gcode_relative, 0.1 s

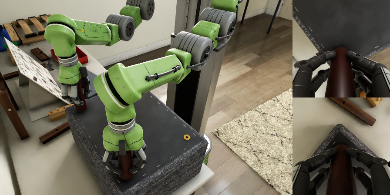R 577 -96 244, 0 0 -100, -89 -46 0, 17, tips 19 -16 146, 18 17 146, -18 17 146, -18 -17 146. L 662 223 244, 0 0 -100, -68 73 0, 17, tips 19 15 146, 18 -17 146, -18 -18 146, -18 17 146. Base. Camera 881 477 744, -59 -50 -64, -64 77 0

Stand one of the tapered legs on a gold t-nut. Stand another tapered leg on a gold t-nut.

T1 G91 G1 X0.0 Y0.0 Z0.0 A0.1 B0.0 C-12.9 S2.5
T2 G91 G1 X0.1 Y0.4 Z-0.1 A0.0 B0.0 C-12.9 S2.0
T2 M100 (middle) 0.0 -1.0 0.0
